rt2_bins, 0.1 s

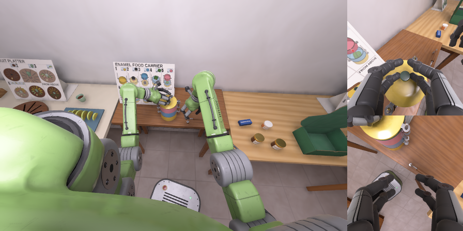R 508 59 193, 8 11 -99, 76 -65 -1, 45, tips 19 -31 147, 18 30 146, -18 30 146, -18 -31 146. L 580 217 190, 58 -56 -59, -69 -72 -1, 7, tips 19 12 147, 18 -12 147, -18 -18 149, -18 18 149. Base. Camera 100 23 774, 52 17 -84, 32 -95 0

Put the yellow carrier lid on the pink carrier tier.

0 128 128 128 128 128 128 163 128 128 128 128 128 128 128 128 128 128 128 128 128 128 128 128 128 128 231 128 130 128 128 126 128 128 126 128 128 130 128 128 128 128
